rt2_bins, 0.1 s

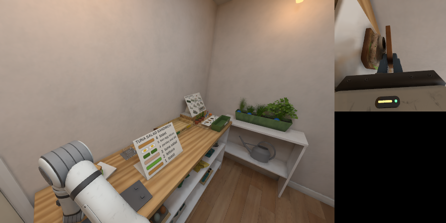R 687 29 977, 88 -45 -14, 12 -7 99, 12. Base. Camera -14 81 1597, 63 -69 -35, -74 -67 0

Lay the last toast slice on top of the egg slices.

0 127 128 127 128 128 128 188 128 128 128
